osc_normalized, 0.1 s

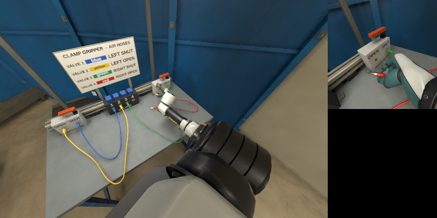R 525 -547 66, 71 9 -70, 14 -99 1, 4, tips 14 33 124, 16 58 126, 6 45 63, -10 43 56, -22 42 51. Base. Head -48 49. Camera 44 -64 688, 44 -49 -76, -74 -67 0

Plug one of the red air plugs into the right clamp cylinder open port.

[-0.023, -0.042, 0.009, 0.058, 0.015, -0.110, 1.00, 0.000, 0.000, 0.000, 0.000, 0.000, 0.000, 0.000, 0.000, 0.000, 0.000, 0.000, 0.000, 0.000, 0.000, 0.000, 0.000, 0.000, 0.000, 0.000, 0.000]
